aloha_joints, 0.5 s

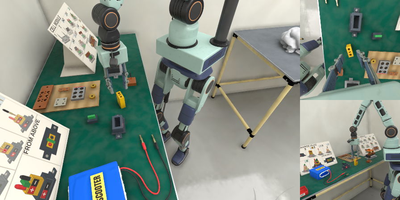R joints 9 20 2 129 -2 31 -79, 391 -45 114, 1 0 -100, 96 -28 1, 50. Torso joints 425. Base. Camera 678 444 585, -49 -50 -71, -71 70 -1
[0.151, 0.344, 0.035, 2.260, -0.031, 0.532, -1.378, 0.36, 0.425, 0.000, 0.000, 0.000]

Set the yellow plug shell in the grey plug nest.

[0.148, 0.377, 0.034, 2.268, -0.037, 0.490, -1.377, 0.29, 0.425, 0.000, 0.000, 0.000]
